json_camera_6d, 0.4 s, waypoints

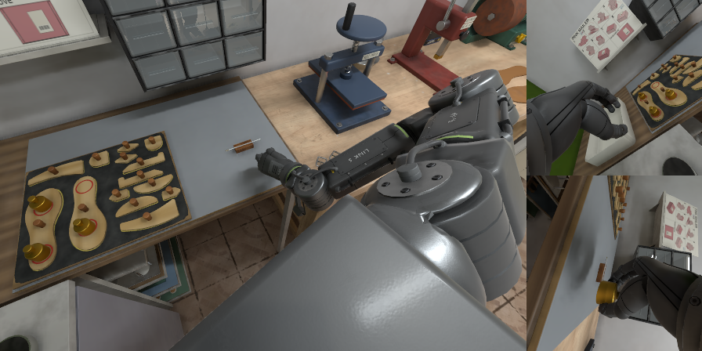R 25 -42 662, 9 -34 93, -97 -25 0, 32, tips 14 12 104, 20 57 105, 6 57 105, -8 35 48, -18 34 43. L -483 196 251, -14 27 95, 40 90 -20, 30, tips 13 -18 105, 20 -61 106, 6 -61 106, -8 -34 55, -18 -33 50. Base. Head -40 56. Camera 601, 0 -56 -83
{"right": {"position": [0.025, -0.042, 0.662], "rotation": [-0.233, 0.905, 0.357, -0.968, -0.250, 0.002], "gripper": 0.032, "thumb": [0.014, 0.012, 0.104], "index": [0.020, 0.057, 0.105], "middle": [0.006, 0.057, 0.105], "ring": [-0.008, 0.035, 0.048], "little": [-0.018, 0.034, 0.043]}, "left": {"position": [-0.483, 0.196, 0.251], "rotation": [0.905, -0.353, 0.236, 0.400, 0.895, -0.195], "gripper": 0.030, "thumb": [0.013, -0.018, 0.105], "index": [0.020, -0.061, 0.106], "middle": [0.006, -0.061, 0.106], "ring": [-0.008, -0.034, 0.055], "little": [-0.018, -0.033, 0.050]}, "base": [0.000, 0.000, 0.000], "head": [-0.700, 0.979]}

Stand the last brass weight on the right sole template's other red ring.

{"right": {"position": [-0.113, -0.032, 0.651], "rotation": [-0.143, 0.931, 0.336, -0.989, -0.119, -0.091], "gripper": 0.017, "thumb": [0.014, 0.032, 0.101], "index": [0.019, 0.045, 0.102], "middle": [0.005, 0.049, 0.102], "ring": [-0.008, 0.035, 0.048], "little": [-0.018, 0.035, 0.042]}, "left": {"position": [-0.485, 0.196, 0.252], "rotation": [0.905, -0.354, 0.235, 0.401, 0.895, -0.195], "gripper": 0.030, "thumb": [0.013, -0.018, 0.105], "index": [0.020, -0.062, 0.105], "middle": [0.006, -0.061, 0.106], "ring": [-0.008, -0.034, 0.055], "little": [-0.017, -0.033, 0.050]}, "base": [0.000, 0.000, 0.000], "head": [-0.697, 0.978]}
